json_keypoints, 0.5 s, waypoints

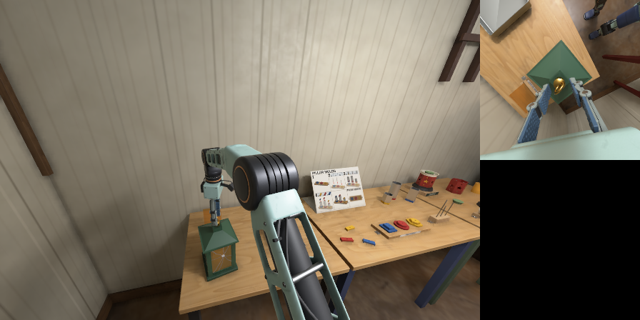R 572 241 292, 0 0 -100, -100 9 0, 48. Base. Camera 13 135 785, 93 0 -37, 0 -100 0
{"arm": {"points": [572.3, 240.3, 412.2, 606.2, 237.7, 292.2, 538.5, 244.0, 292.2]}, "base": [0.0, 0.0, 0.000]}

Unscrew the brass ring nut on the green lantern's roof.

{"arm": {"points": [572.7, 240.0, 412.2, 602.9, 224.7, 292.2, 542.8, 256.2, 292.2]}, "base": [-0.2, 0.0, 0.000]}
